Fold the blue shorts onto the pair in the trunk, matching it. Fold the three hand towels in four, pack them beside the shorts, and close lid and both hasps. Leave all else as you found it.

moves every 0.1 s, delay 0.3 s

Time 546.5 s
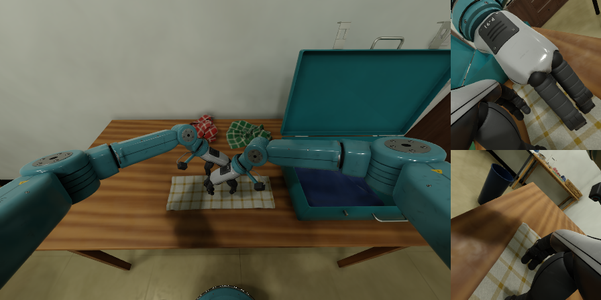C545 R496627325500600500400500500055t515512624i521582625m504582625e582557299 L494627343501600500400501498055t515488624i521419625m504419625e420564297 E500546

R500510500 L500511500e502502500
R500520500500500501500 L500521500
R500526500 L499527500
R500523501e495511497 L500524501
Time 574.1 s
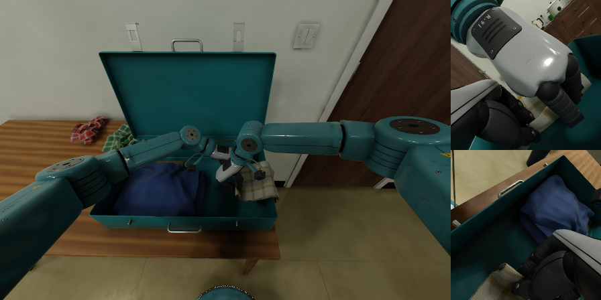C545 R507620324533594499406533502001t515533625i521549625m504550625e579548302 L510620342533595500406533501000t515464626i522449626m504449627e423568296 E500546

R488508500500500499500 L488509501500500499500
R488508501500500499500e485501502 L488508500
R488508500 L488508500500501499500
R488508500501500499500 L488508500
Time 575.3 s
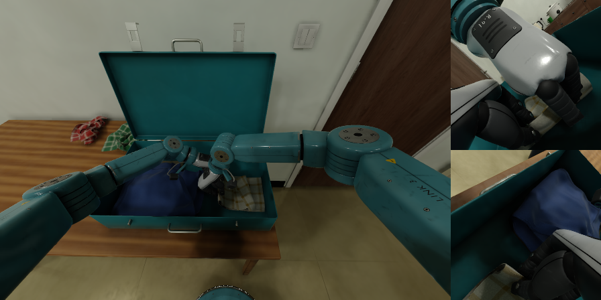C545 R492630324537593500407537501001t515533625i521549625m504550625e561554303 L495630342536593500407536502000t515464626i522449626m504449627e416575290 E500546

R491506501 L491505500
R492505500 L492505500
R494503500500500499500 L494504501e498498500
hold
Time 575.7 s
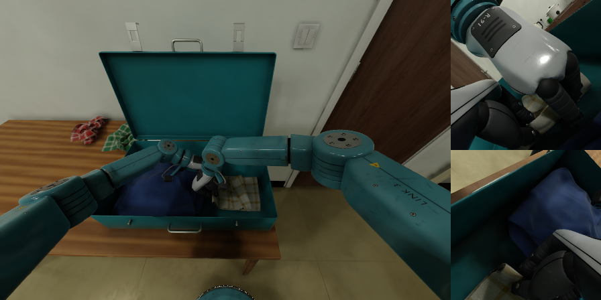C545 R487633325537593500407537501001t515533625i521549625m504550625e555556302 L490633342537593500407537502000t515464626i522449626m504449627e415577289 E500546

R499501500
hold
hold
hold
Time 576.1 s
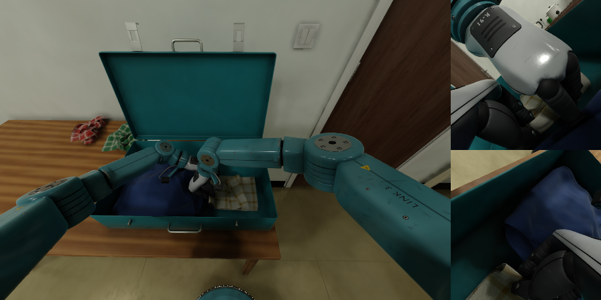C545 R484634325538593500407538501001t515533625i521549625m504550625e551558302 L487634343537593500407537502000t515464626i522449626m504449627e414576288 E500546

L500500500500500499500
hold
hold
R504496500 L504496500
R509492500 L508492499
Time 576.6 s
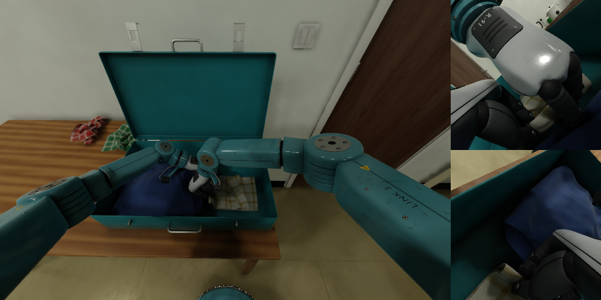C545 R484634325538593500407538501001t515533625i521549625m504550625e551558302 L487634343537593500407537502000t515464626i522449626m504449627e414576288 E500546

R513488500 L513488499
R516486499500501500500 L516486499
R517485499e521487503 L517484499
R517484500e520486503 L517484500
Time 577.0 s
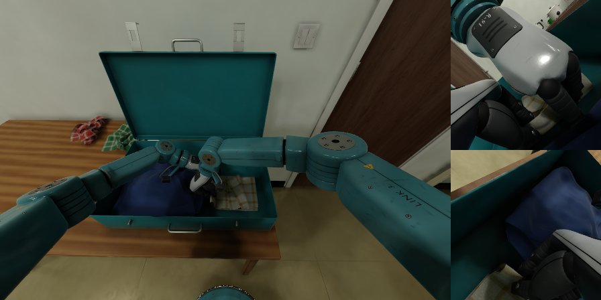C545 R486633325538593500407538501001t515533625i521549625m504550625e553557302 L489633343538593500407538502000t515464626i522449626m504449627e414576289 E500546

R517484500e519488502 L517483500
R517484500e519489501 L517483500
R516483500 L516483499
R516483499 L516484499
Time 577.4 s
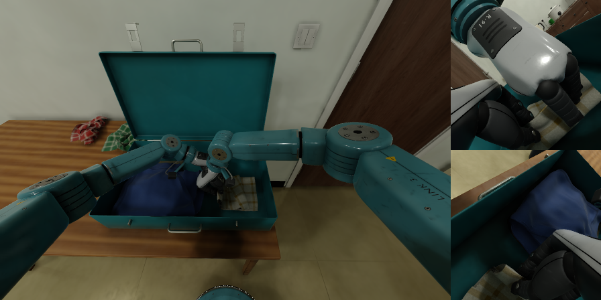C545 R493626324537593500407537502001t515533625i521549625m504550625e562552304 L496626342537593500407537502000t515464626i522449626m504449627e415574291 E500546

R516483499 L516483500
R516482500500500501500 L516482500
R516482500 L516482500500500499500e505489506
R516482500 L515482499
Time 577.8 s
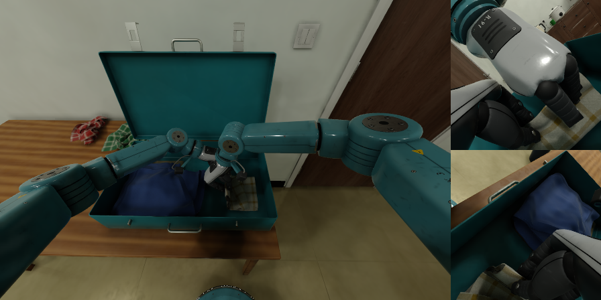C545 R500619324538593500407538501001t515533625i521549625m504550625e569547304 L503619342537593500407537502000t515464626i522449626m504449627e417571293 E500546

R515483500 L514482500
R514482500 L514482500
R514481500 L514481500
R513481500 L514480499
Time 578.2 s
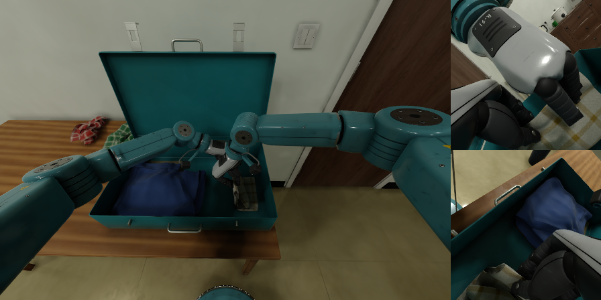C545 R507612324537593500407537502001t515533625i521549625m504550625e577543303 L509612342538592499408538501000t515464626i522449626m504449627e419567296 E500546

R513480499 L513480500
R513481499e511486496 L513481500
R514481500 L513481500
R514481500 L513481499
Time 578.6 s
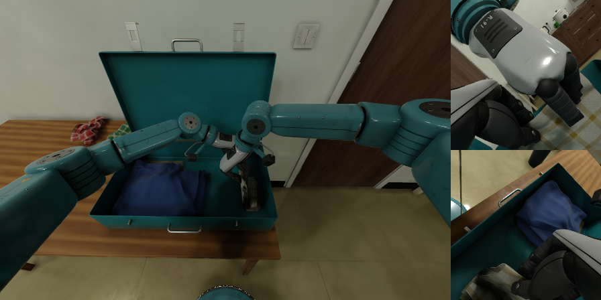C545 R512604324537593500407537501001t515533625i521549625m504550625e583539301 L515604342538592499408538502000t515464626i522449626m504449627e422563298 E500546

R515482500 L514482500
R515483500 L516483500
R515486500 L516485500
R514489499 L514488499e510489505
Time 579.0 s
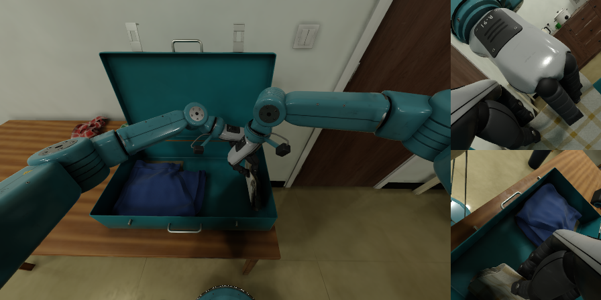C545 R518596324537593500407537502001t515533625i521549625m504550625e589534300 L521596342538592499408538501000t515464626i522449626m504449627e425559300 E500546

R512492500 L511491500
R509494500 L508494500
R504496500 L505497500
hold
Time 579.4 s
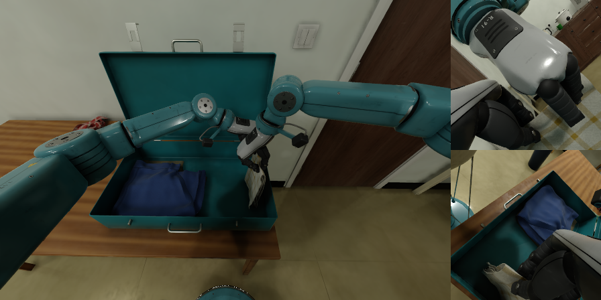C545 R524590324537593500407537501001t515533625i521549625m504550625e594532297 L527590342538592499408538502000t515464626i522449626m504449627e430554302 E500546

hold
R500500500
hold
hold
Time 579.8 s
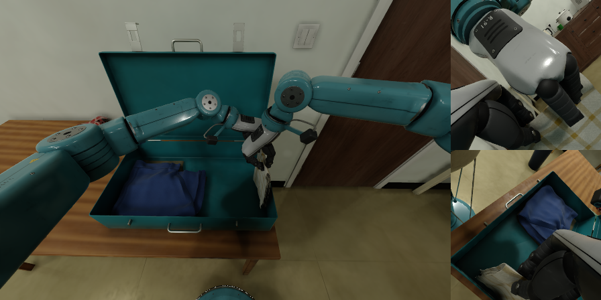C545 R527588324537593500407537501001t515533625i521549625m504550625e596531296 L529588342538592499408538502000t515464626i522449626m504449627e432553303 E500546

hold
hold
hold
hold
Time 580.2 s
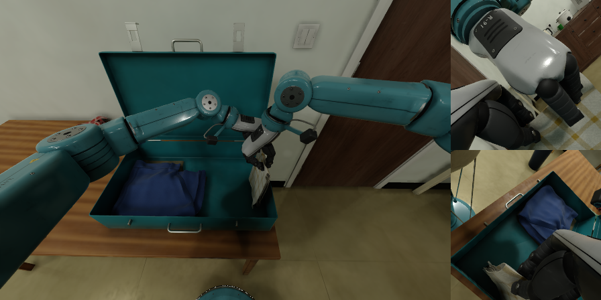C545 R527588324537593500407537501001t515533625i521549625m504550625e596531296 L529588342538592499408538502000t515464626i522449626m504449627e432553303 E500546

hold
hold
hold
hold
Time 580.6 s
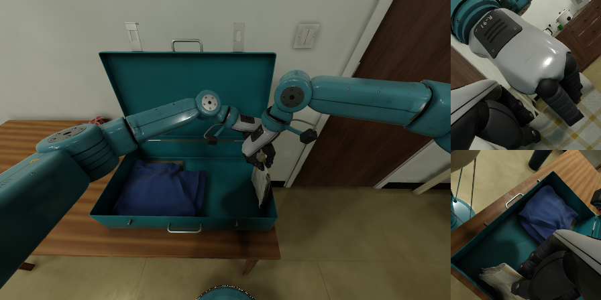C545 R527588324537593500407537501001t515533625i521549625m504550625e596531296 L529588342538592499408538501000t515464626i522449626m504449627e432553303 E500546

hold
hold
hold
R504501500 L503501500
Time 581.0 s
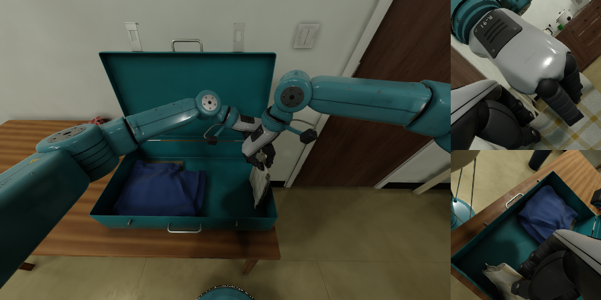C545 R527588324537593500407537501001t515533625i521549625m504550625e596531296 L529588342538592499408538501000t515464626i522449626m504449627e432553303 E500546

R507502500 L508502500500500501500
R511505500 L512505500
R512508500499500499500 L513508500
R508512500 L508512500
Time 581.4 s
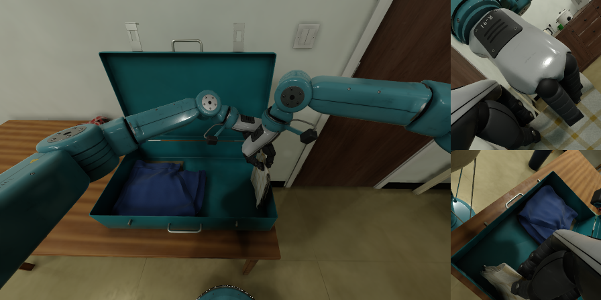C545 R527588324537593500407537501001t515533625i521549625m504550625e596531296 L530588342538592499408538501000t515464626i522449626m504449627e432553303 E500546

R502514500 L502514500
R495513500 L495513500
R490510501 L490510500
R486506500 L486506500
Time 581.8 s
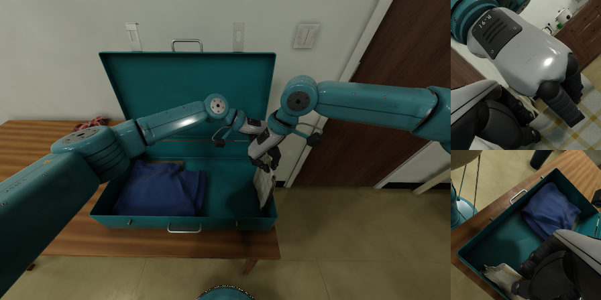C545 R531592324537593499407537501001t515533625i521549625m504550625e599533294 L534591342537593499407537501000t515464626i522449626m504449627e437554303 E500546

R484503500e487497507 L483503501
R482501500 L483501500
R482501501 L483501501
R483501501 L483501500
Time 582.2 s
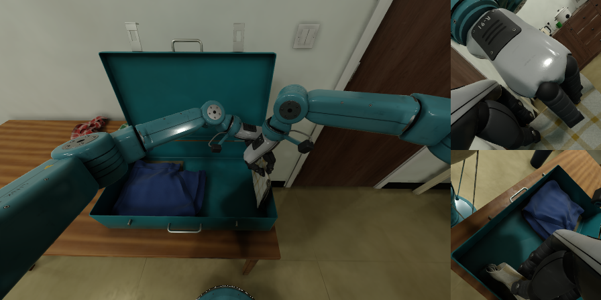C545 R528596324538593499407538501001t515533625i521549625m504550625e596535296 L531596342538593500407538501000t515464626i522449626m504449627e434557302 E500546

R483501500 L483501500e485497498
R483502500 L483502500e486497498
R483503500 L483502501e487500497
R484506500 L484506500
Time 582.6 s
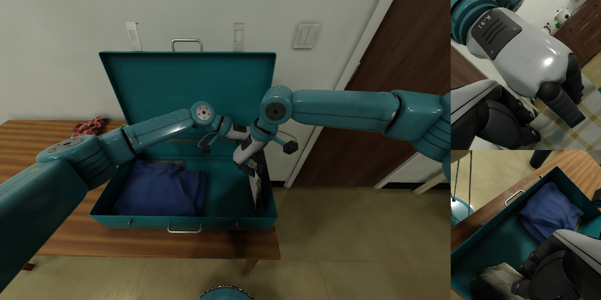C545 R521596324538593499407538501001t515533625i521549625m504550625e590534299 L524596342538593500407538501000t515464626i522449626m504449627e428558301 E500546

R485508500 L485508500
R487510500 L487510500
R488511501 L488511500
R489513500 L489513500
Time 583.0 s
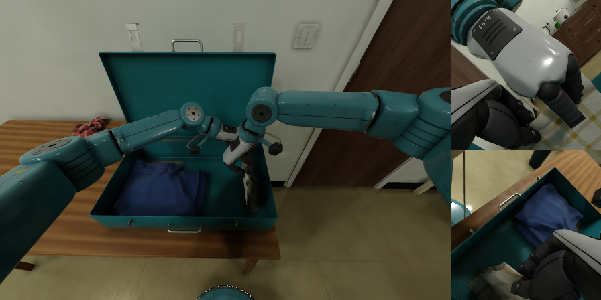C545 R514598324538593499407538501001t515533625i521549625m504550625e584535301 L516598342538593500407538501000t515464626i522449626m504449627e422558300 E500546

R489513500 L489513500
R489513500 L489514500
R489513500 L489513501
R489514500 L489514501
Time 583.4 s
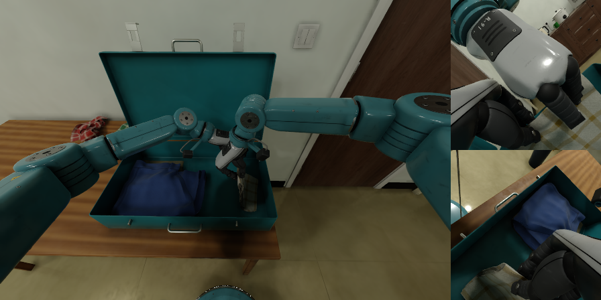C545 R508603324538593499407538501001t515533625i521549625m504550625e579538303 L511602342538593499407538502000t515464626i522449626m504449627e419561298 E500546

R489513501 L489513500
R490513500 L489513500
R490513500 L489513500
R490514500 L490514500
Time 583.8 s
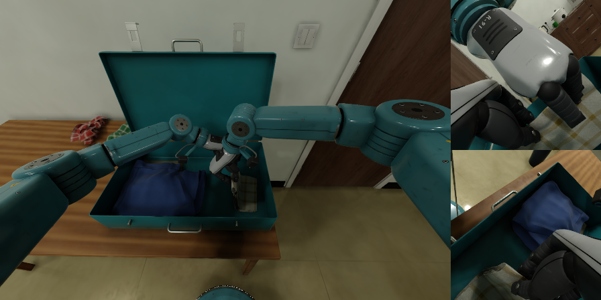C545 R504608324538593499407538501001t515533625i521549625m504550625e574541304 L507608342538593499407538502000t515464626i522449626m504449627e417565296 E500546

R490514500 L490515500
R490514500 L490514500
R490514500e490505500 L490514500
R490514500 L490514500
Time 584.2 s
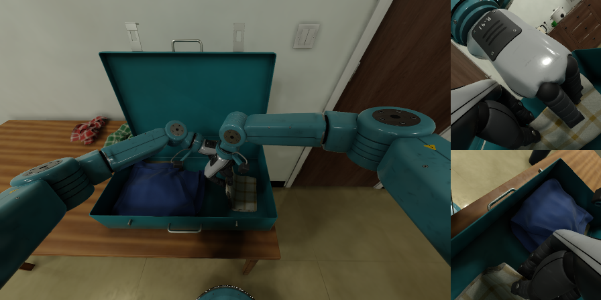C545 R499614324538593499407538501001t515533625i521549625m504550625e569545304 L502614342538593499407538502000t515464626i522449626m504449627e415568294 E500546

R491514501 L490514500e498503498
R491514500 L490514500
R490514500 L490514501
R490514500 L491514500
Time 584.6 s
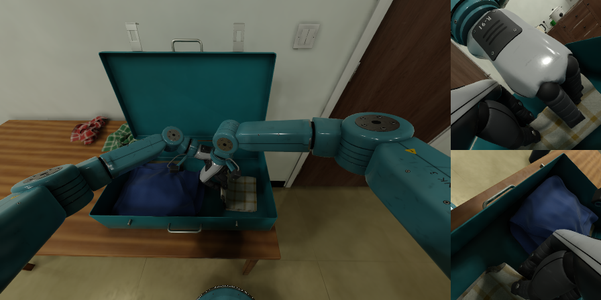C545 R495620324538593499407538501001t515533625i521549625m504550625e564548304 L498620342538593499407538502000t515464626i522449626m504449627e414571292 E500546

R490514500 L491514500
R490514500 L490514500
R491514501 L491514500
R492513500 L492513500
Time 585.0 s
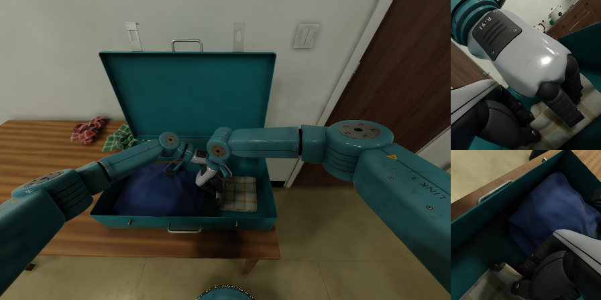C545 R491626325538593499407538501001t515533625i521549625m504550625e560552304 L494625342538593499407538501000t515464626i522449626m504449627e413573290 E500546

R493511500 L493511500
R494509500 L494508500
R496507500 L496506500
L498504500
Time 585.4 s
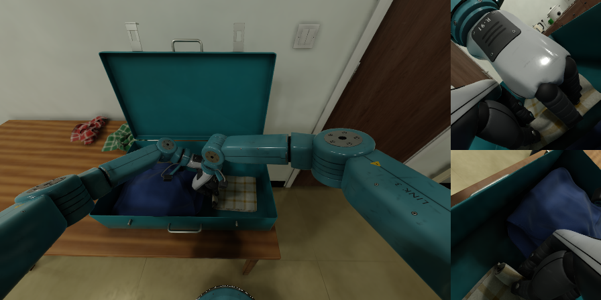C545 R487632325538593499407538501001t515533625i521549625m504550625e555556303 L490631342538593499407538501000t515464626i522449626m504449627e414576289 E500546

R499501500
hold
hold
hold
